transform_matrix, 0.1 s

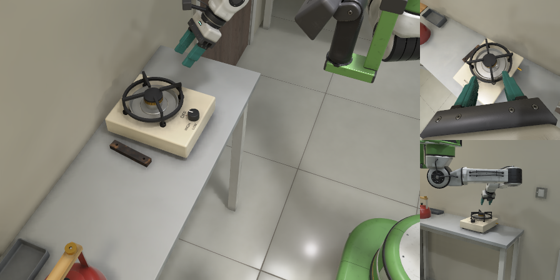R 869 23 232, 46 45 -77, 70 -71 0, 54. Base. Camera 402 950 1109, 24 -59 -77, -92 -39 1
matrix: 0.547 0.703 0.456 0.869 0.540 -0.712 0.450 0.023 0.640 0.000 -0.768 0.232; gripper: 0.054
base: 0.000 0.000 0.000

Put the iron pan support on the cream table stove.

matrix: 0.546 0.704 0.455 0.869 0.540 -0.711 0.451 0.023 0.640 -0.001 -0.768 0.231; gripper: 0.070
